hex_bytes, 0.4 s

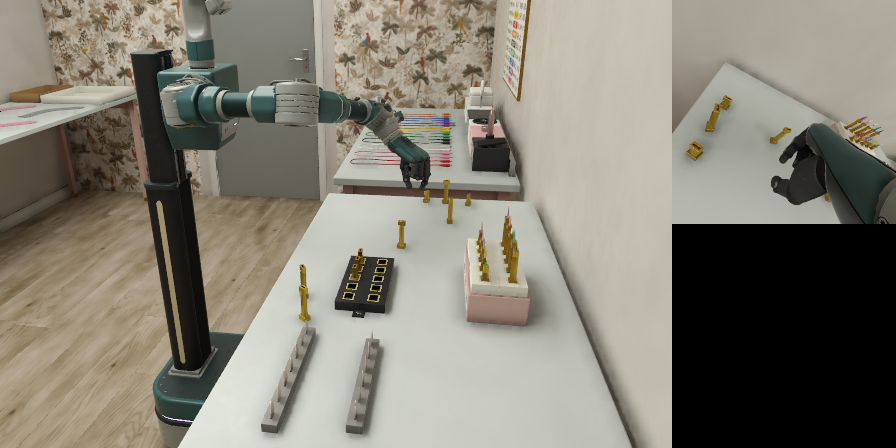R 208 486 1429, 5 100 -4, 85 -6 -52, 10, tips 15 29 125, 15 65 126, 7 44 74, -9 40 66, -21 39 59. Base. Camera 579, -1 39 92, 100 2 0

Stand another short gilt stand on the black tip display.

CE27598937D97F1902E46800800800800800800800800800800800800800800800800800800
